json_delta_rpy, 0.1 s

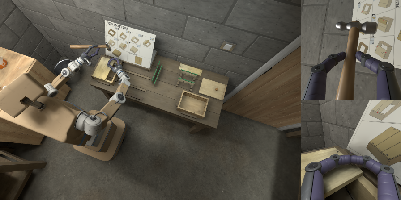R 622 -45 84, 59 81 -3, 81 -59 0, 0, tips 0 -6 130, 0 6 131. L 591 9 269, 83 -51 21, 16 -14 -98, 15, tips 0 16 145, 0 -16 146. Base. Camera -14 -662 1385, 29 12 -95, 35 -94 -1

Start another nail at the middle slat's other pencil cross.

{"right": {"position": {"x": 0.2, "y": 0.5, "z": -0.1}}, "left": {"position": {"x": 0.6, "y": 1.1, "z": -0.3}, "rotation": {"roll": -0.5, "pitch": -0.2, "yaw": 0.0}, "grip": 0.01}}
